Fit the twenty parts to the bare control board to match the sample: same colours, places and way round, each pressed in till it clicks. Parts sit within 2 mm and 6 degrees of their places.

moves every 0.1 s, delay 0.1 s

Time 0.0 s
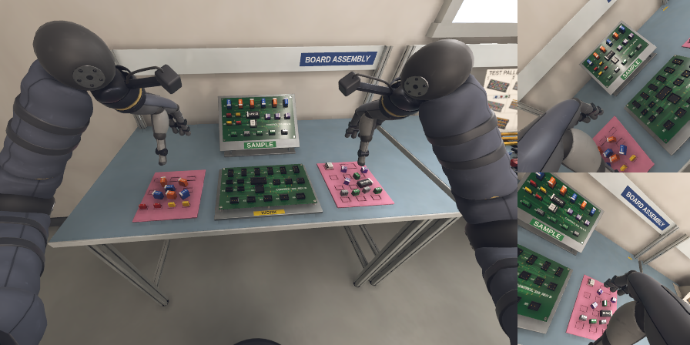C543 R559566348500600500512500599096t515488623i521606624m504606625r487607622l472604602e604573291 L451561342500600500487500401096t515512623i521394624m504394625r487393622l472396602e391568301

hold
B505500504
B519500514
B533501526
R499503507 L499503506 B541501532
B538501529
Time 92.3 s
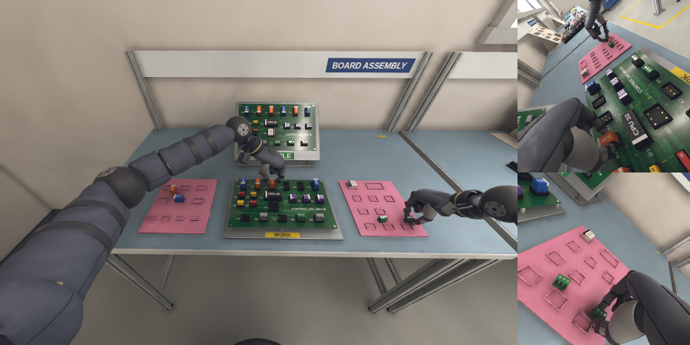C543 R615622335500600500488500599004t515532625i516559626m506544574r490540566l479539559e638561234 L511615366500600500400500496003t516466624i516440625m507455563r490457556l478458550e426574318

Rt501512496i502489496m500500497r500500497l501500497
Rt501512496i502489496m500500497
Rt501513496i502488496m500500497r500500497l501501497
R500496499m500500497r500500497 Lt501494498i501506498
R500490499m500500497l500500498 L500499500t499500500i500500501
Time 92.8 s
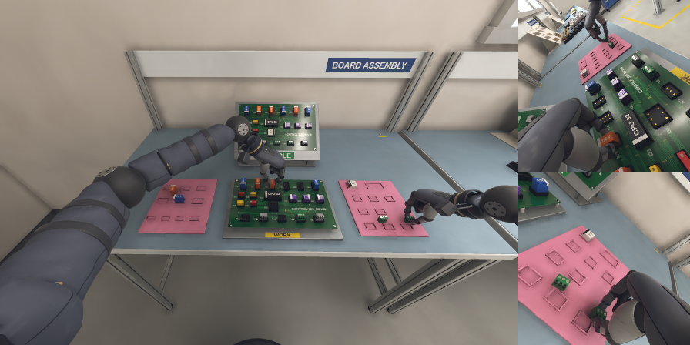C543 R615622335500600500488500599002t515533624i516557625m506544570r491540562l479540556e638561234 L510615366500600500400500497003t516466624i516440625m507455563r490457556l478458550e426573318

R496482500m500500497r499500497l500500498 Lt500501500i500498500
R490476500500501500500 L500498500t500502500i499497500
R481473500m500500497r500501497l500501498 L500494500
R469472499499501500500e500494508 L500486500t500501500
R457477499499502500500m500500497r500501498l500501498 L496481499t500503500i500497500
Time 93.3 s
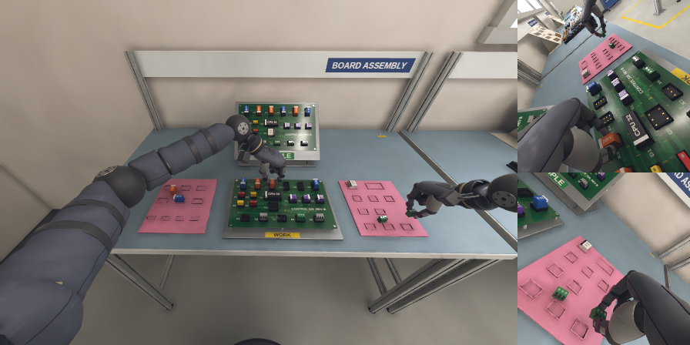C543 R611612335500600501489499599002t515533624i516557625m506544567r490540558l479540553e638559234 L511614366500600500400500496007t515468624i516437625m507455563r490457556l478458550e426573318

R448484499 L488480499500499500500m500500502r500501502l500501501
R443493499500502500500t502512497m500501498r499501499l500501499 L476484499t500503500i500497500m500502506r500500504l501502505
R442497499500502500500 L462491499500499500500t500502500m500501504r500501504l500501504
R442500499500502500500 L449496499500498500500m500502505r500503504l501502504e460497486
R442500499500502500500 L439499499500498500500m500502504r500502504l500501504e455498481
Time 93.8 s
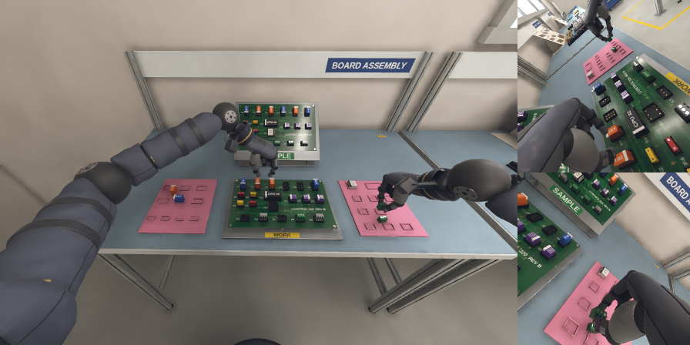C543 R581605334500600500492500600003t515533624i516557625m506545563r490542556l478542551e635562250 L498605365500600501400500495012t515472624i516433625m507456568r490458560l478460555e413569315

R442500498500502500500 L434499498500498500500t500501501r500501505l501501504e454498477
R443500498500502500500e477507547 L433500497499497500500m499500502
R443499499500502500500 L433500498499497500500m499499502
R443500499500502500500 L433501498r500500501l500500501
R443501498500502500500 L433501498500498501500i499500500m500499502
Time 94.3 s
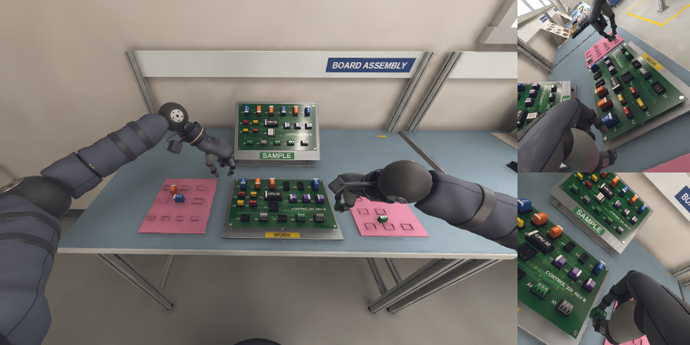C543 R550605333500600500496500600003t515533624i516557625m506545563r490542556l478542551e622567275 L463605364501600501401501490012t515473625i516433626m506458572r490460565l479461559e390568301

R443501498500502500500e456506546 L433502498500497501500
R446502499500502500500e455504541 L438504498499497500500
R453505499e459505532 L445508498m500499501
R464510499500501500500 L458514499500499500500
R476513499 L472520499500499501500
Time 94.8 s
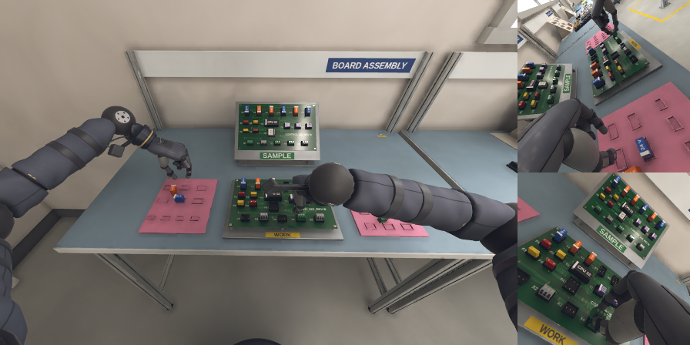C543 R522606332500600500500500600003t515533624i516557625m506545563r490542556l478542551e600570294 L430608363501600500401501486013t515473625i515433626m506457574r490460566l479461560e380567288

R487512499 L485518499
L495509500
hold
hold
hold
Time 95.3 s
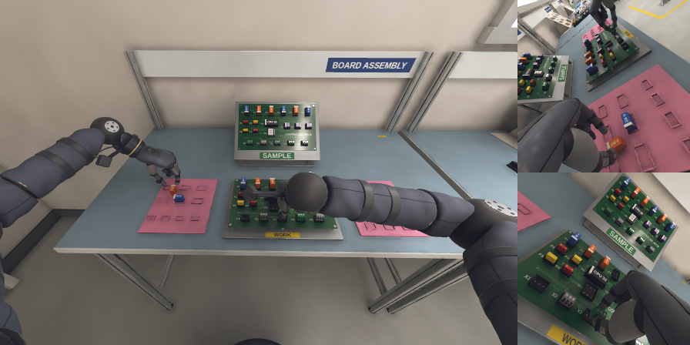C543 R517610332500600500500500600003t515533624i516557625m506545563r490542556l478542551e597572296 L424613363500600500401500485013t515473625i515433626m506456574r490460566l479461560e378569287

R500500500
R500501500500501500500 L500501500
R500506501500502500500 L500508500500501500500
R500511501500502500500 L499516501500502500500
R500512501 L499518501
R500510501500501500500 L500514500t500494500i500505500e501502501
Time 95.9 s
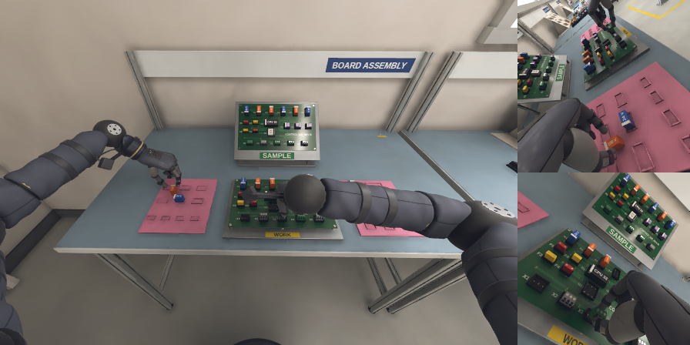C543 R517613332500600500503500600003t515533624i516557625m506545563r490542556l478542551e596575296 L424618363500600500401500487013t515473625i515433626m506456574r490460566l479461560e379570288

R501508500 L500508499i501506500e500499501
R500507499 L500503500t500494500i501506500
R500505499 Lt500494500i501506500
Lt500494500i500506500
R500501500 Lt500496499i500504499
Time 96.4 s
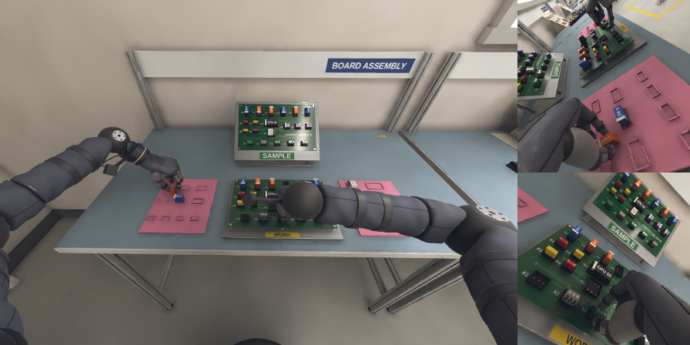C543 R517616333500600501503499600003t515533624i516557625m506545563r490542556l478542551e596576295 L424621363500600500401500487004t515467625i516439626m506456574r490460566l479461560e379571288

R500498500 Lt500492497i501508497m500500498r500500498l500499499
R500498500 Lt501487495i502512495m500500497r500500497l501500497
Lt501486495i502513495m500500497l501500497
Lt501485495i502514495m500500497r500500497l501499497
Lm500500497r500500497l501500497
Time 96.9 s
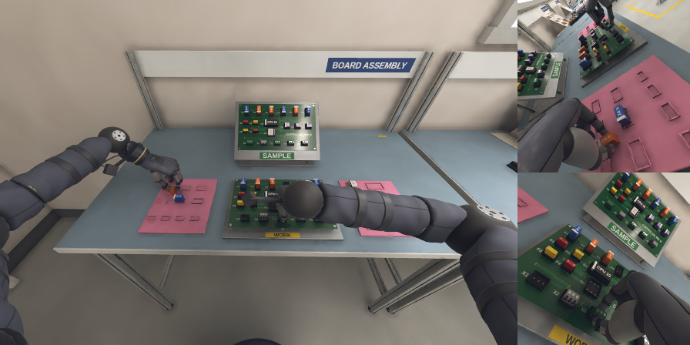C543 R517616332500600500503500600003t515533624i516557625m507545563r490542556l478542551e596576295 L424621363500600500401500487002t515465625i516441625m506456571r490460563l479461557e379570287

Rt502509497i501491497r500501500 L500499499m500500497r500500497l500500498
Rt501503499i501497499 L500493499m500500497r500500497l500500498
R500500500t500499500i500501500r500499500 L501486500
R500499500t500498500i500502500r500499500 L506478500m500500497r500499497l500499498
R500497499t500497500i499503500 L514474500500501500500
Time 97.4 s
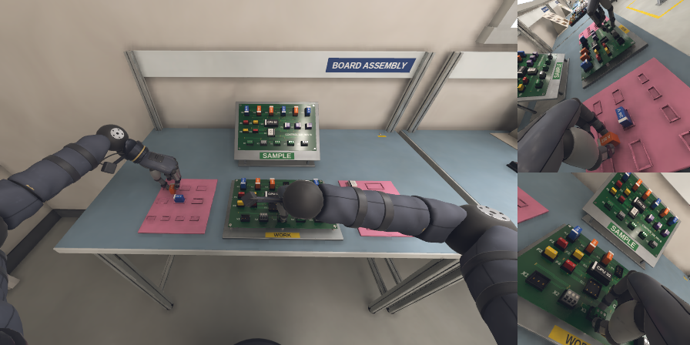C543 R517616332500600500503500600005t515532624i516558626m507545563r490542556l478542551e596576295 L424617363500600500401500487002t515465624i516441625m506456567r490460559l479460553e379569288

R500490499t500497500i499504500 L526472500m500500497l500499498
R501483500t500497500 L538474500500501500500
R505480503500503500500t500491500i499511500m500499505r500499504l501498502e502487503 L548480501500502500500t502486496m500499498r499499499l500499499
R511480506500507500500t501493500i500510500m500500505l500499503 L555489501500502500500
R521486512499513500500t500495500m500500505r500499507l501498506 L558496501500502500500e522501523
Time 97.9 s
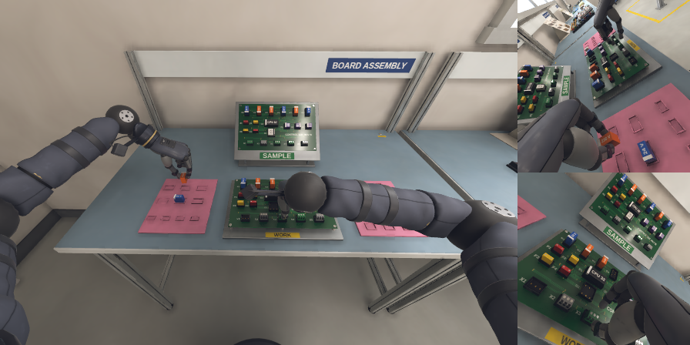C543 R518610333500600500505500600013t515526624i515565626m507545564r490541557l478541551e596572296 L440605363500600501401500489002t515465625i516441625m507455564r490459557l478459551e383568293

R530492517499519500500m500501504l500499504 L558499501500502500500m500500499r500498499e524500523
R538496522500525500500m500499505r500500504l500500502 L558499500500502499500
R543497525501528500500r500500502l500500502 L558500500500502499500
R545499526500529500500m500499503r500500502e508490497 L558500501500502500500
R545500526500530499500e507478500 L558499501500502500500
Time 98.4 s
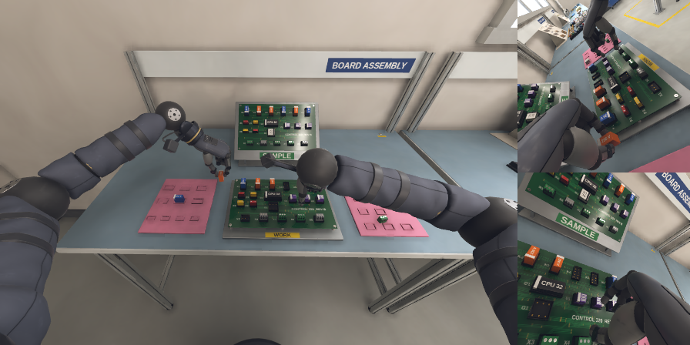C543 R537605344499600500546500589022t515521624i515572626m507544573r490540565l478540558e601568294 L474604364500600500400500493002t515465625i516441625m507455563r490457556l478458551e401569309

R545500526500530499500l500500501e505475501 L558499501501502500500
R545500525500529500500e503477501 L557500500501502500500
R545499525500529500500e499478503 L557500500500502499500
R545499526500529499500e496483504 L557500501500502499500
R544501526500529499500e492491506 L558500501501502500500
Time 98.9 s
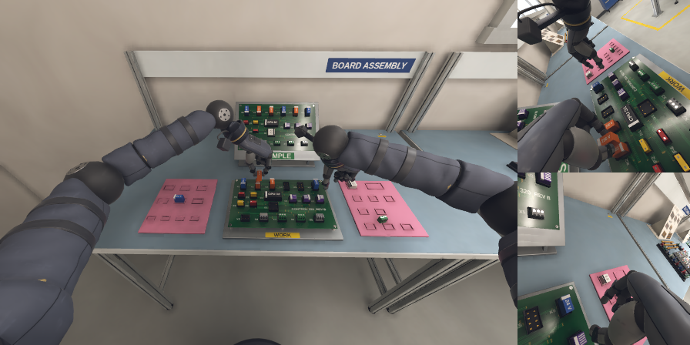C543 R561605358500600499586501550022t515521624i515572626m507544574r490540566l478540559e602557295 L506604365500600500400500497002t515465625i516441625m507455562r490457556l478458551e424569319

R543503525501529500500 L557501501501502500500e550495510
R540506523501526500500 L551505500e545497505
R534511519500522499500 L543506500500501499500e539497502
R523518513500516499500 L529512499
R513520508501510499500 L518513501501501500500
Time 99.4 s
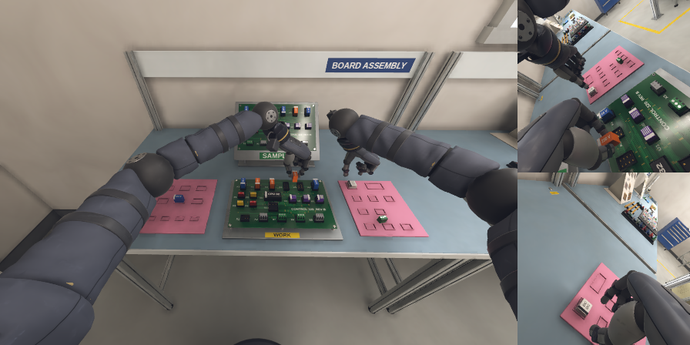C543 R582609370500600499600500505022t515521624i515572626m507544574r490540566l478540559e595558299 L533606365500600499400500500002t515465625i516441625m507455562r490457556l478458551e447567322

R505514504 L508509500
hold
R500500499500500500500
L499500500
R500502500
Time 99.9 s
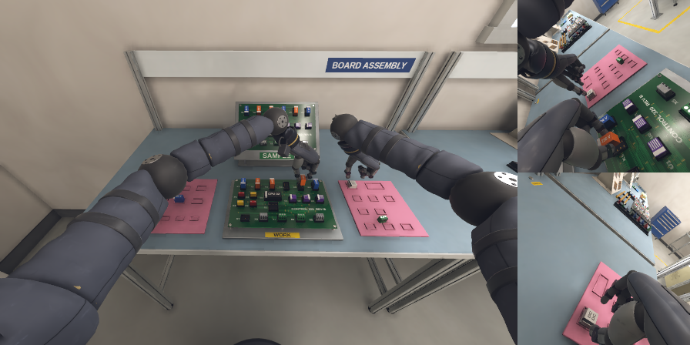C543 R585613372500600500600500499022t515521624i515572626m507544574r490540566l478540559e594560300 L536609365500600500400500501002t515465625i516441625m507455562r490457556l478458551e449568322

R499510500 L500506501500498499500
R499518500 L499511502500497500500
R499520500 L498512501500498500500
R500516500t500505500i500495500 L499509500500499500500
R500510500 L500508500
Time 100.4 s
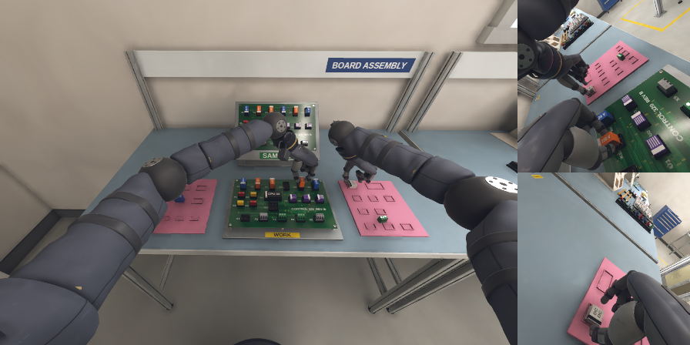C543 R584621372500600500600500499021t515521624i515572626m507544574r490540566l478540559e593564300 L535614366500600500400500498002t515465625i516441625m507455562r490457556l478458551e448571321

R500504500t500505500i500495500 L500507500
Rt500505500i500494500 L500505500
Rt500504500i500494500
Rt500502500i500499500 L500501500
Rt500504498i500495498 L500498500
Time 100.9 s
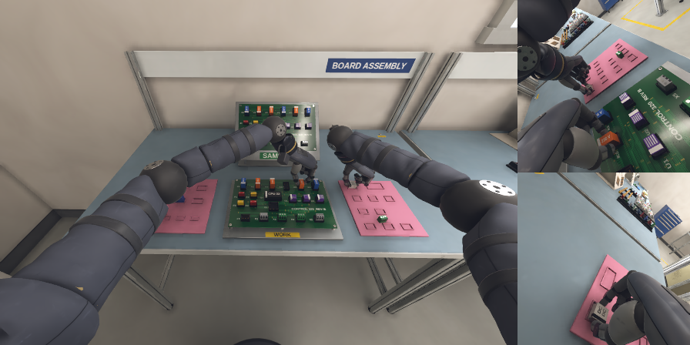C543 R584622372500600500600500499012t515528625i515565626m507544574r490540566l478540559e593564300 L536615366500600501400500498002t515465625i516441625m507455562r490457556l478458551e449571321

Rt501510497i501490497m500500497r500500497l501500498 L500498501
Rt501513496i502486496 L500498500
Rm500500497r500500497l501501497 L500498500
Rm500500497r500500497
R500498500m500500497r500500497l500500498 Lt501489496i501510497
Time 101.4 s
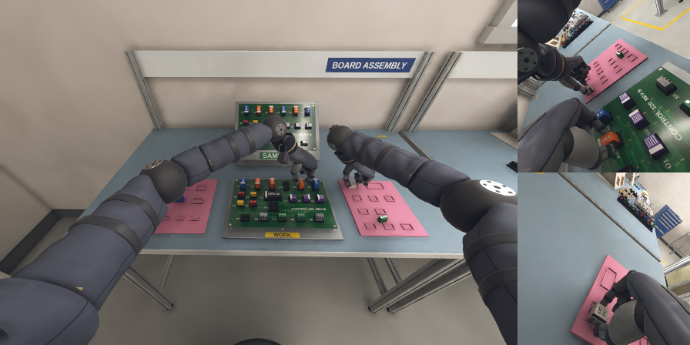C543 R584622372500600500600500499010t515529624i515564625m507544571r490540563l479540556e593564300 L536615366500600500400500498003t515466625i516441625m507455562r490457556l478458551e449571321

R500493500m500500497r500500497l500500498 L500499500t500496499i500503499
R499486499 L500500500t500501500i500499500
R497479498500497500500m500500497r500501497l500501498 L500499500t500502500i500498500
R494474497500492500500 L500497500t500503500i500497500
R488472496500485500500m500500497r500501498l500501498 L500490500t500504500i500496500
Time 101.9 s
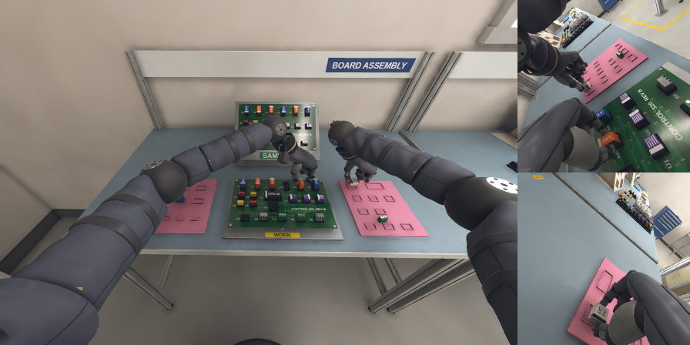C543 R584616371500600500600500502010t515529624i515564625m507544566r490540559l478541553e595561299 L536615366500600500400500498006t515468625i516439626m507455562r490457556l478458551e449571321

R483473494500479500500 L499483499m500500502r500501502l500501502
R478481491500474500500m500501498r500501499l500501498e518488489 L495479499t500510500i499489500m500501507r500502506l501502505
R475489490500470500500e518489489 L489480498t500510500m500501505r500501504l500501504
R474496489499468500500 L480487498m500501507r500503504
R474499489499468500500r499501499 L471495497m500500505r500502504l500500502
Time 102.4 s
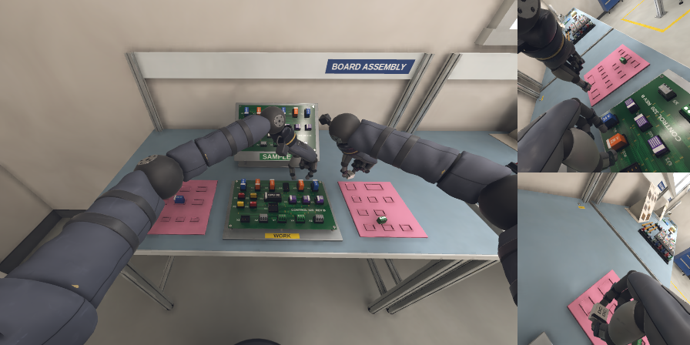C543 R573606368500600500589500547011t515529624i515564625m507545563r490542557l478542551e604555294 L532606366500600501400500498022t515479625i515427626m507456568r490458560l478460555e443568322

R474498491500468501500 L463496497m500500505e464498498
R473500490500468501500 L458499495500501500500
R473500489500468501500 L456499494r500500502l500500502
R474500489500468500500 L456501494
R474500490500468500500e509499492 L457500495r500499501
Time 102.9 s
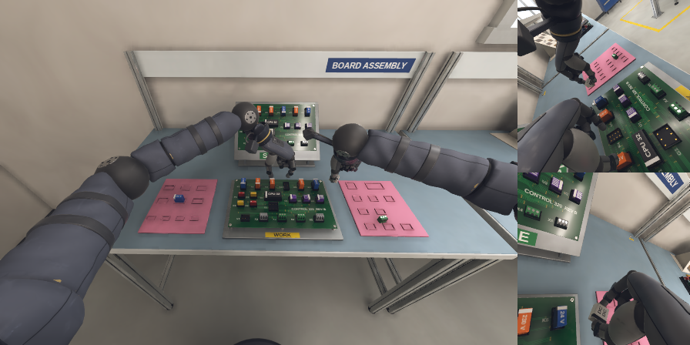C543 R560605362500600500552500586011t515529624i515564625m507545563r489542556l478542551e610555289 L514605363500600501400500498024t515481625i515426626m507456574r490461564l478460557e427568320

R474500490500468501500e510497491 L457500495499501500500r500499501l501500501
R474500489500468501500 L456500495
R475500489500468501500 L456500495
R474500490500468501500 L456500495l500501501
R475500490500468500500 L457500495e470498483
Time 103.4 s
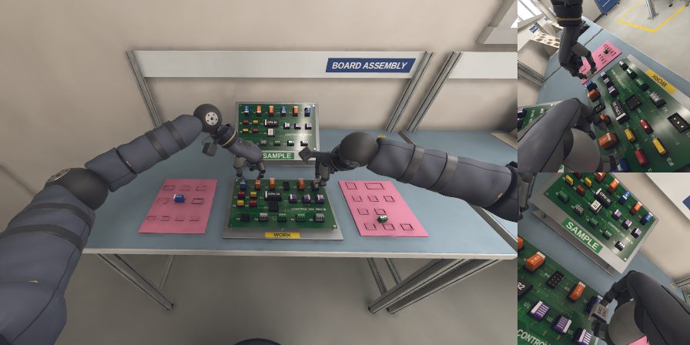C543 R544605356500600500487500599011t515529624i515564625m507545563r489542556l478542551e614555285 L488605360500600501400500499025t515481625i515426626m507456574r490460566l479460559e404570310

R474500490500468500500 L457500495500501501500e471496482
R474499490500468501500 L456500495e473496482
R474499490499468501500 L456500495499501500500e474498480
R474500490500467500500 L457500495e476497480
R474500490500467500500 L457500495
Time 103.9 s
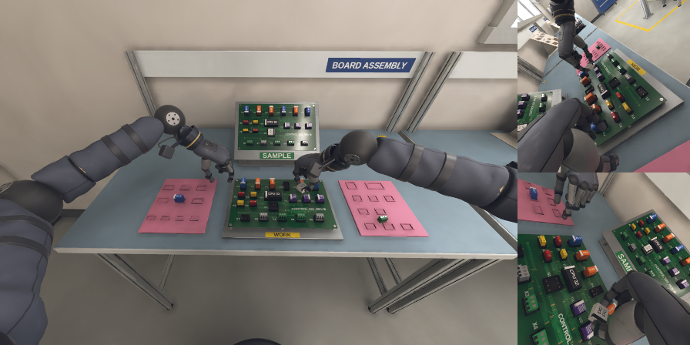C543 R532605351500600500438500579011t515529624i515564625m507545563r489542556l478542551e613556287 L466605357500600501400500500025t515481625i515426626m507456574r490460566l478461560e392569302

R474500490500468500500 L456500495
R474501490500468500500 L456501495
R475502490500468501500 L457503496500501500500
R477504491500471501500 L462507496
R481507492500476500500 L468512496
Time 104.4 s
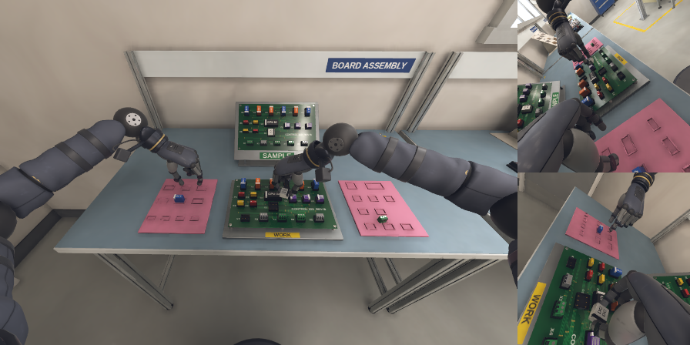C543 R516606345500600500403500524011t515529624i515564625m507545563r489542556l478542551e602561295 L441606354501600501400501501025t515481625i515426626m507456574r490460566l478461560e379567289

R487511494500483500500 L477517497
R492514496500489500500e489506506 L486520498
R497509499500494500500 L494514499
R499503500
hold
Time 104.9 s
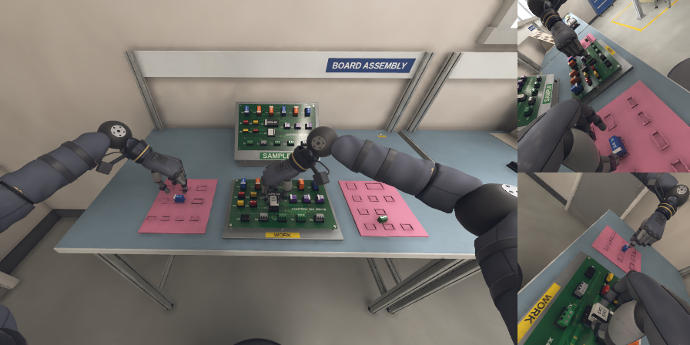C543 R511611343500600500400500500011t515529624i515564625m507545563r489542556l478542551e597564297 L432614353500600500400500501025t515481625i515426626m507456574r490460566l478461560e377569285

hold
hold
hold
R500506500500501500500 L500509501500499500500
R500512500 L499517501
R500513500500501500500 L499518501500499500500
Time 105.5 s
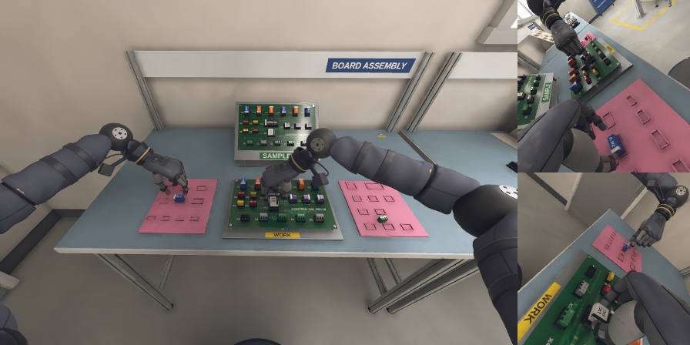C543 R511613343500600500400500501011t515529624i515564625m507545563r489542556l478542551e597565297 L432616353500600500400500501025t515481625i515426626m507456574r490460566l478461560e377569285

R499509500 L500514500t500494500i500505500
R500505500 L500508499t500493500i500506500
R500503500t501509498i501491497 L500504499t500493500i500506500
R500502500t500503499i500497499 L500501500t500494500i500506500e499496500
Rt500499500i500501500 Lt500494500i501506500
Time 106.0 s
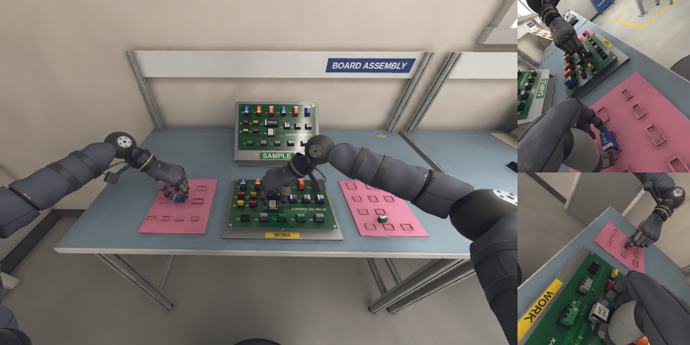C543 R511616343500600500400500502012t515528624i515564625m507545563r489542556l478542551e597567297 L432621353500600500400500500014t515474625i515432626m507456574r490460566l478461560e377570285

R500500500t500498500i500502500 Lt500497499i501504499
R500499500t500497500i500503500 Lt500492497i501508497m500500499r500500498l501500498
Rt501504499i501496499m499498511r501498510l501497509 Lt501487496i502513496m500500497r500500497
Rt501510498i501490498m499498508r501498507l501497507 Lt501485496r500500497l501500497
Rt502514497i502486497m500500502r500500502l501499502 Li502513497m500500497r500500497l501500497
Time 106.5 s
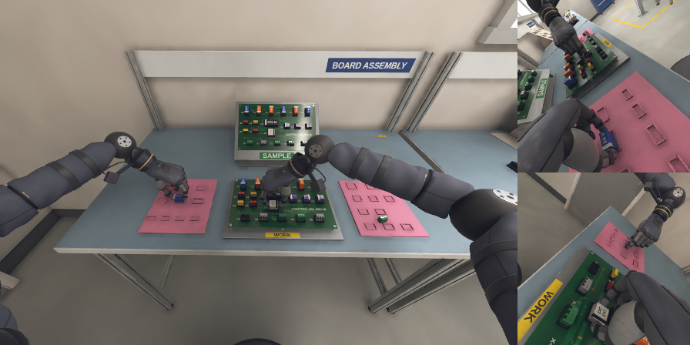C543 R511616343500600500400500502012t515527624i516565625m506543569r490540561l479540555e597567297 L431621353500600500400500500013t515473624i515433625m507456572r490460564l479461558e377570285

Rm500500497r500500497 Lm500500497r500500497
Rt501511498m500500497r500500497 Lt501487496m500500497r500500497l501500498
Rm500500497r500500497l500501498 Lt502487496m500500497r500500497l500500498
Rm500500497l500501498
Rt501512497m500500497r500501497l500501498 Lt502487497m500500497r500499497l500500498
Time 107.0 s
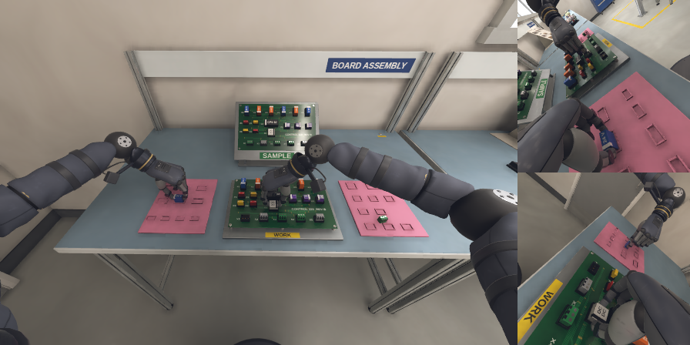C543 R511616343500600500400500502010t515528624i516564625m506543566r490541559l479541553e597567297 L431621353500600500400500500012t515472624i516433626m507456567r490460559l479461554e377570285

R501501500
R501504500m500501498l500501498 Lm500500497l500499498
R500505499r499501499
Lm500499498r499499499l500499499
R501502500
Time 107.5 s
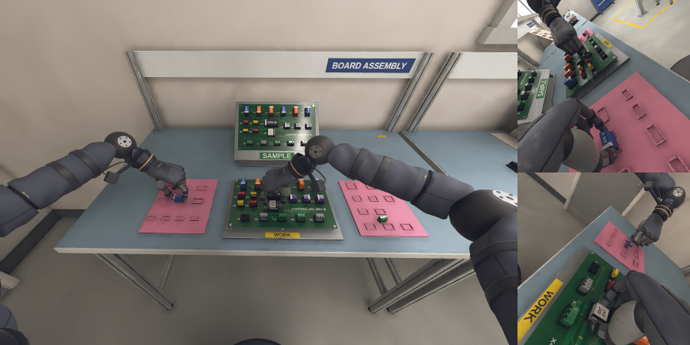C543 R511617343500600500400500502011t515528624i516564625m506544563r490542556l478542551e597568297 L431621354500600500400500500012t516472624i516433626m507456564r490459557l479460552e377570285

R500499500
R500498500 Lr500499499l500499499
hold
R500498499
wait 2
R500499500t501506499i501494499 L500493499
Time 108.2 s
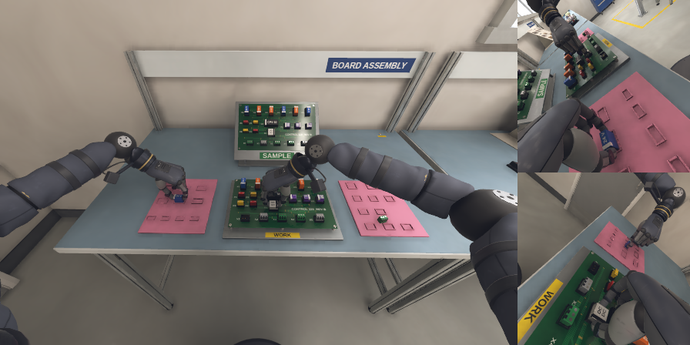C543 R511616343500600500400500502011t515528624i516564625m506544563r490542556l478542551e597567297 L432621353500600500400500500013t516472624i516433626m507455563r490458556l478459551e377570285

Rt500501500i500500501 L501485499
Rt500499500i500501500 L506478500500497500500
R501497499t500498500i500503500 L513474502500493500500
R501490499t500496499i500504499 L524472503500488501500
R501483500t500497500 L535473504500483500500
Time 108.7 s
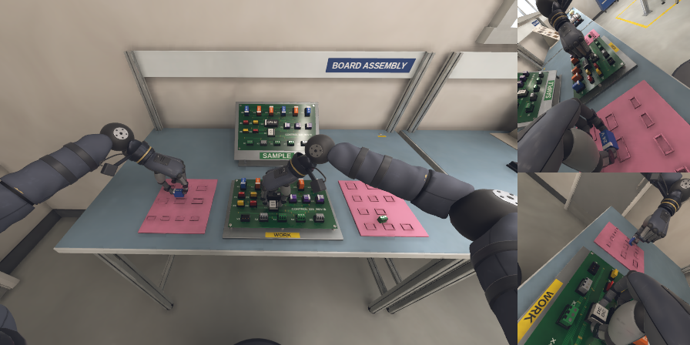C543 R511615343500600500400500502014t515526624i516567626m506544563r490542556l478542551e597566297 L435611354500600500400500493013t516472624i516433626m507455563r490458556l478459551e377567285

R507480499500499500500i500503500m500499503r500499502l500499502 L545481505500479500500
R516480498m500500506r501497503l500499503e510488496 L551489506500476500500
R530485497500498500500m500500507r500499506l501498506e520489489 L554495506500474500500
R543491496500497500500i499500500m500500506r500500504l500499504 L554498506500473500500e519501522
R555495494499496500500m500500505r500500503l500500503 L554500506500473500500e523500525
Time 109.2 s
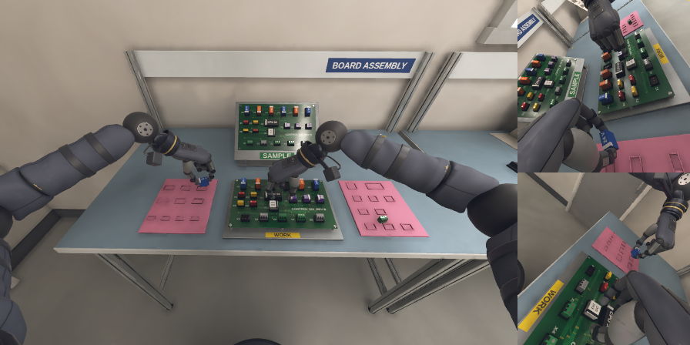C543 R520606342500600500400500499019t515523624i516570626m506544570r490540561l478540555e606561292 L461604357499600500412499452013t516472624i516433626m507455563r490458556l478459551e384567295

R562497493499495500500m500499503r500500502l500500502 L554500506501474500500
R565500493500494500500m500500502r500500502 L554500507501474500500
R566500493500494500500r500500502 L553500507501473500500
R566500493499495500500r500500502l501500501 L553500507500473500500
R566500493499495499500r500500502e520495475 L553500507500473500500
